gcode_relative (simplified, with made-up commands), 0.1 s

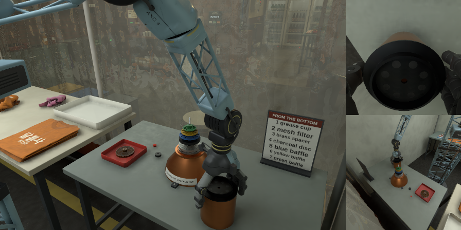R 246 -676 103, 0 0 -100, 69 -72 0, 132, tips 0 -78 176, 30 77 178, 0 77 178, -30 77 178. Camera -402 -689 693, 88 22 -42, 22 -97 -3

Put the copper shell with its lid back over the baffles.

G91 G1 X-0.6 Y-0.3 Z-1.9 A0.0 B0.0 C0.0 S132.0
